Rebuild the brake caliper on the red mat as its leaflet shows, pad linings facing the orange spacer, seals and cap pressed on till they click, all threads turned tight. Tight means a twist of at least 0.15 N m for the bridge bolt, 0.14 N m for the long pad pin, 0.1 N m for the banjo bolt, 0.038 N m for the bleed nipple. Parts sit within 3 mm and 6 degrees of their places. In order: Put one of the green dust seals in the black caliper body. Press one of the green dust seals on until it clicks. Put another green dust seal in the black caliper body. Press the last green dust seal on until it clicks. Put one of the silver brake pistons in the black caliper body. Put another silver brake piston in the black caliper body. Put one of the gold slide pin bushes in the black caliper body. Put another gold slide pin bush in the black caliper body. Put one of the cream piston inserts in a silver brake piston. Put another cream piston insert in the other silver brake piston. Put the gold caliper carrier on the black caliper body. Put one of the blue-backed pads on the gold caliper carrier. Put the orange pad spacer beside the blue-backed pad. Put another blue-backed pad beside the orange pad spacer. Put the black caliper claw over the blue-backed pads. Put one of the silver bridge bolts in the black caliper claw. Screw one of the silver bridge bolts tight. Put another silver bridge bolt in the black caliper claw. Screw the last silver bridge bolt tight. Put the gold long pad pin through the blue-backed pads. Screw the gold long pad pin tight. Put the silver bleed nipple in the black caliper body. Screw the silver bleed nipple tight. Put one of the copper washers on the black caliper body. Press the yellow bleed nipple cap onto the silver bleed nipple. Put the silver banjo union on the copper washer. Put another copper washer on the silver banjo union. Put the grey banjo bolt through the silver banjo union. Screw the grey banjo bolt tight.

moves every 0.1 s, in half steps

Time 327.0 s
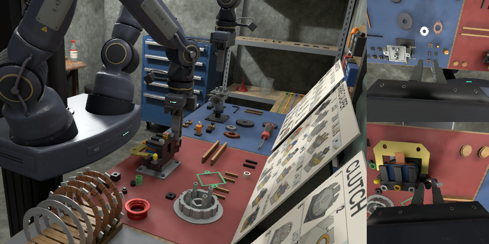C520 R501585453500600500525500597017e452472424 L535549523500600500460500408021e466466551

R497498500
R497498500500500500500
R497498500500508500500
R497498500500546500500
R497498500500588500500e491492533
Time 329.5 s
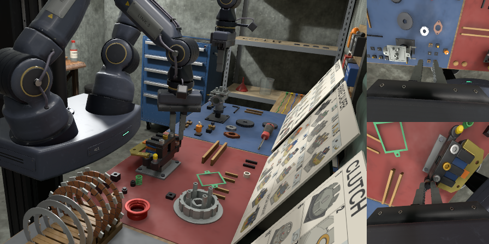C520 R501585453500600501400500496012e442480477 L535550524500600500460500408021e466466551

R496500498500610500500
R496500498498612501500
R496500498498612501500e500542549
R496500498498612501500
R496500498500614500500
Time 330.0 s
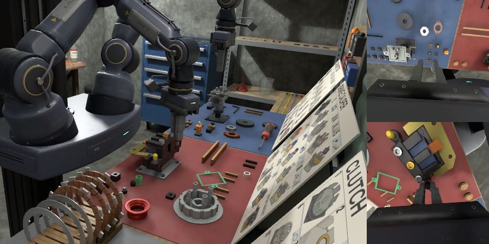C520 R501585453500600500446500584012e442490489 L535549524500600500460500408021e466465551

R496500498500610500500e500544539
R496500498498612501500
R496500498498602501500
R496500498498564501500
hold
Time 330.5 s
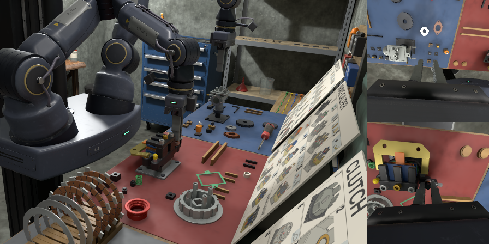C520 R501585454500600500525500597012e442499497 L535550524500600500460500408021e466465551

hold
R496500498500500500500
hold
R496500498500500500510
R498500497500500500506
R498500497500492500500
R496500498500452500500e498490494
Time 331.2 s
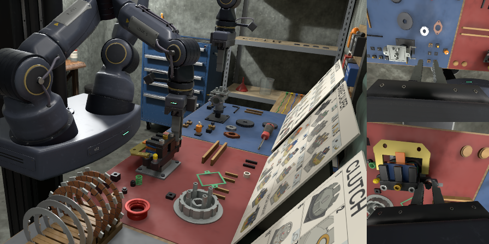C520 R501585453500600500518500598018e442499497 L535550524500600500460500408021e466466551

R497498500500410500500
R499498498499392498500
R499498498500388500500
R497498500500386500500e500462466
R497498500500388500500
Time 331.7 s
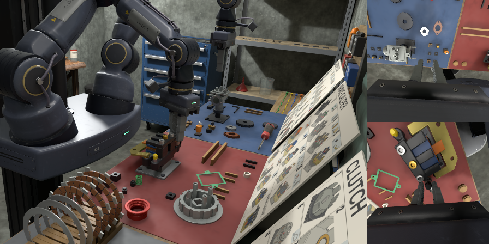C520 R501585453500600500426500568018e442490489 L535549523500600500460500408021e466466551

R497498500500390500500
R497498500500390500500e502464457
R497498500500388500500
R497500500500390500500
R499498498500388500500e506472452
